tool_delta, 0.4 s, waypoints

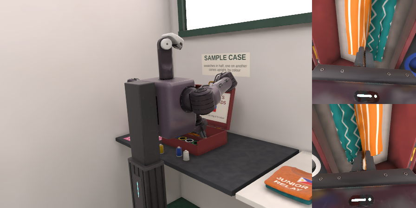R 269 594 1619, 32 92 25, 73 -40 55, 8. L 171 594 1743, 32 91 25, -72 40 -56, 3. Base. Camera 653, -2 21 98, 100 8 0

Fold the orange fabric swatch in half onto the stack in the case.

R500479512515499500497 L499520512485500500503 B500500500
